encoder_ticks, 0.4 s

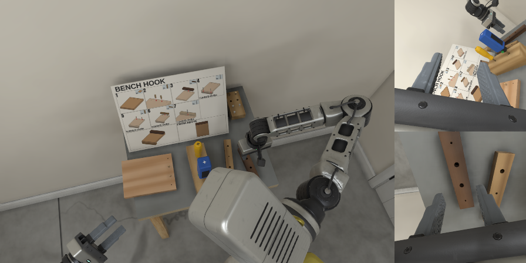R joints 98 80 -117 132 78 -75 79, 303 -301 93, 0 0 -100, 43 90 0, 45. L joints 26 73 -25 103 164 -70 26, 385 216 323, 0 -100 0, -34 0 -94, 51. Torso joints 474. Base. Camera 104 177 1253, 32 -31 -90, -70 -71 0
3166,2954,718,3548,2939,1195,2943,45,2349,2882,1759,3224,3912,1252,2340,51,474,0,0,2048

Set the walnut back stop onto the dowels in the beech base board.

3086,2901,693,3458,2887,1287,2930,45,2348,2883,1759,3225,3914,1252,2339,51,474,0,0,2048
